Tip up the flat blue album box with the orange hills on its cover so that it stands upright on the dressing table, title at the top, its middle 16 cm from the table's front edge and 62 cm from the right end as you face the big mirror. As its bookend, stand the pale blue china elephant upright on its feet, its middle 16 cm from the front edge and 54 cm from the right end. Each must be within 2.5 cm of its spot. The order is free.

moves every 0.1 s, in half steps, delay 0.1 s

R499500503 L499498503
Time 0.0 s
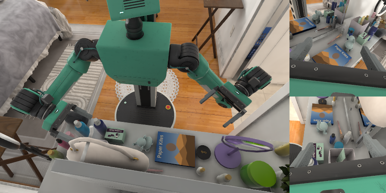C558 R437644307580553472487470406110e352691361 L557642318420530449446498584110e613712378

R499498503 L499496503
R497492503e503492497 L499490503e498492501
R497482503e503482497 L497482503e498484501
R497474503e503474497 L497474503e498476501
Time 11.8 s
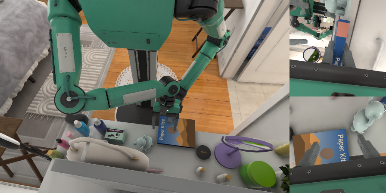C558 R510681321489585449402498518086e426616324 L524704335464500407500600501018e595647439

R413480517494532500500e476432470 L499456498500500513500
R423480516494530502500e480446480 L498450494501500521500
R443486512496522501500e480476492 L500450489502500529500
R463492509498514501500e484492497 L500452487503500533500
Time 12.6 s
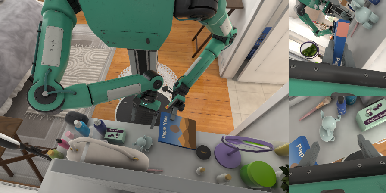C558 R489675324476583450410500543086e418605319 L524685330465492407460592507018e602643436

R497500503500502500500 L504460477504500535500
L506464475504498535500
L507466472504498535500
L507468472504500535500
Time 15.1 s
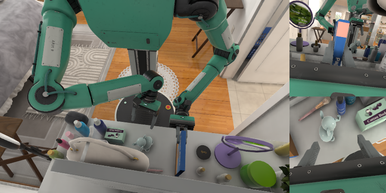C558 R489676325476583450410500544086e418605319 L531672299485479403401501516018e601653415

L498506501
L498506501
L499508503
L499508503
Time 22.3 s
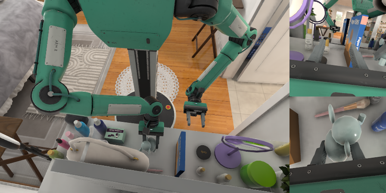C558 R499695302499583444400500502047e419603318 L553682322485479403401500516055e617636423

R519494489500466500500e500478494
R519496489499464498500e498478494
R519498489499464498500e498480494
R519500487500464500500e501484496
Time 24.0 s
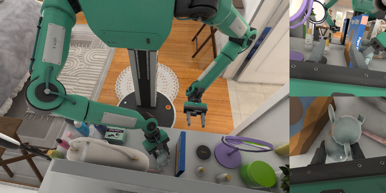C558 R513701292532583454417501444047e419600318 L553682322485479403401500516055e617636423

R499508503
R497508503
R497506503
R499506503
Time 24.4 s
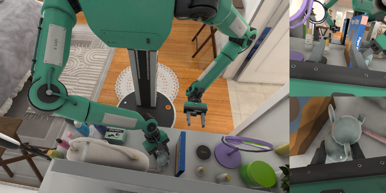C558 R513703292532583454417501444047e419602318 L553682322485479403401500516055e617636423

R499498503
hold
hold
hold
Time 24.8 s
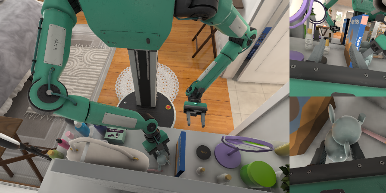C558 R513703292532583454417501444047e419602318 L553682322485479403401500516055e617636423

hold
hold
hold
R499498503500500500524
hold
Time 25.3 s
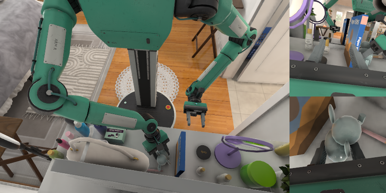C558 R513703292532583454417501444047e419602318 L553682322485479403401500516055e617636423

hold
hold
R497496503
R494490507
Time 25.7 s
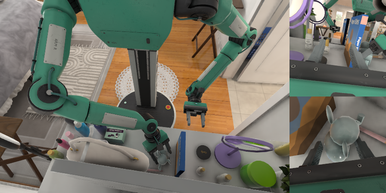C558 R513702292532583454417501444071e419602318 L553682322485479403401500516055e617636423

R491482512
R486468520
R482456528
R479450531e482464492
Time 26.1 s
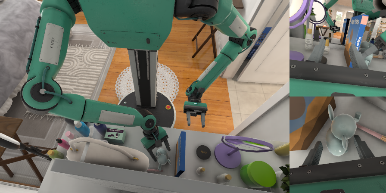C558 R511696296532583454417501444071e415598317 L553682322485479403401500516055e617636423

R478446532e482458492
R471440536e475458494
R468436540e471456496
R464434541e467454497
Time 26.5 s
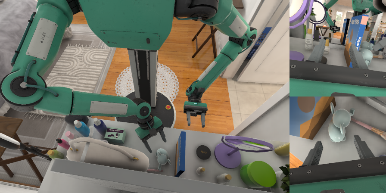C558 R505683304532583454417501444071e408588316 L553682322485479403401500516055e617636423

R467440538e472460500
R476456528e481472501
R487476516e494484500
R494490507e504488499
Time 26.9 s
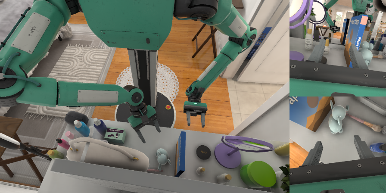C558 R499673309532583454417501444071e402582316 L553681322485479403401500516055e617636423

Re504496499
hold
hold
hold
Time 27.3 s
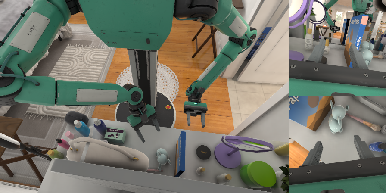C558 R499673309532583454417501444071e402581316 L553682322485479403401500516055e617636423

hold
hold
hold
hold
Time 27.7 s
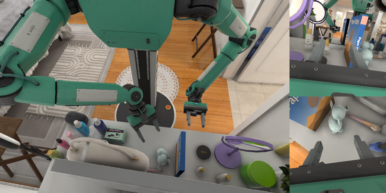C558 R499673309532583454417501444071e402581316 L553682322485479403401500516055e617636423

hold
hold
hold
hold
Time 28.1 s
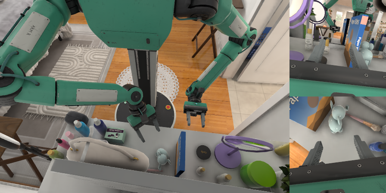C558 R499673309532583454417501444071e402581316 L553682322485479403401500516055e617636423

done
